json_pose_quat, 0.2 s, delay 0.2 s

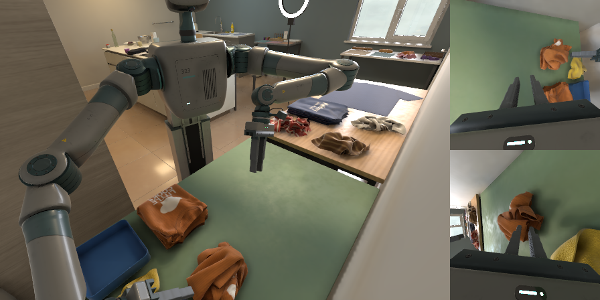R 670 -338 69, -3 77 -64, 3 -64 -77, 20. L 480 34 210, 34 -33 -88, 24 -87 43, 30. Base. Camera 931 -342 699, -72 40 -57, 51 86 -4
{"right": {"position": [0.670, -0.338, 0.069], "rotation": [0.424, -0.905, -0.021, 0.009], "gripper": 0.020}, "left": {"position": [0.480, 0.034, 0.210], "rotation": [0.199, 0.956, 0.157, 0.147], "gripper": 0.030}, "base": [0.000, 0.000, 0.000]}

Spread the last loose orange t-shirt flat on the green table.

{"right": {"position": [0.664, -0.314, 0.052]}}
